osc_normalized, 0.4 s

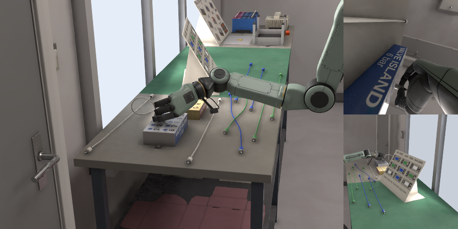R 728 95 68, 92 -4 -39, 6 100 4, 0, tips 21 43 128, 25 68 131, 8 54 76, -14 52 67. Base. Camera 275 1637 673, 23 -91 -35, -97 -23 -4

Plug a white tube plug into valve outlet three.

[0.002, -0.003, -0.006, 0.000, 0.000, 0.000, 1.00, -0.008, 0.004, -0.001, 0.000, 0.000, 0.000, 0.000, 0.000, 0.000, 0.000, 0.000, 0.000, 0.000, 0.000, 0.000]
